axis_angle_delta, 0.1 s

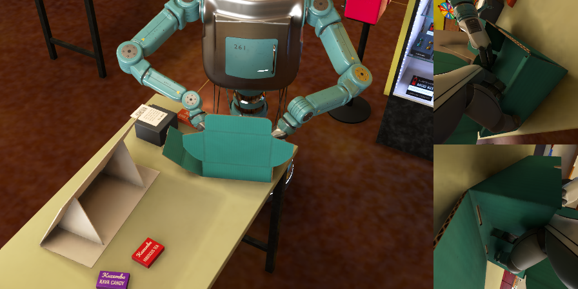R 603 -120 30, 79 -16 -59, 14 99 -9, 0, tips 16 34 122, 21 46 123, 3 45 123. L 594 78 43, 40 3 -92, 1 100 4, 39, tips 14 -20 124, 21 -74 125, 4 -73 125. Base. Camera 1859 26 1385, -70 -7 -71, -9 100 -1

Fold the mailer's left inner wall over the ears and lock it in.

right position: 0.0 -0.1 -0.5; rotation: -0.40 -0.92 0.01 0.2; thumb: 0.1 2.3 -0.9; index: -0.2 -1.6 -0.9; middle: 0.3 -0.8 -0.5
left position: 0.1 0.1 -0.9; rotation: 0.35 -0.91 0.22 4.5; gripper: 2.0; thumb: 0.2 -1.1 -0.2; index: 0.0 0.3 0.0; middle: 0.0 0.2 0.0
base: 0.0 0.0 0.0
